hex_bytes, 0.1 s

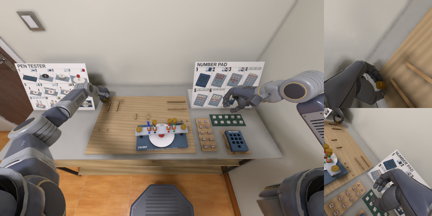R 293 415 330, 0 100 0, -38 0 93, 18, tips 15 30 124, 24 64 125, 6 63 126, -10 41 66, -22 39 59. L -399 645 582, -17 98 3, -18 0 -98, 23, tips 15 -27 124, 24 -65 126, 7 -66 125, -10 -41 66, -21 -39 59. Base. Head 0 52. Camera 676, 0 79 62, 100 0 0

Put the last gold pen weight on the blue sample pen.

800800800800800800D0B800800800800800800800800800800800800800800800800800800800800800D91800800800800812801800817800800800800800800800800800800800800
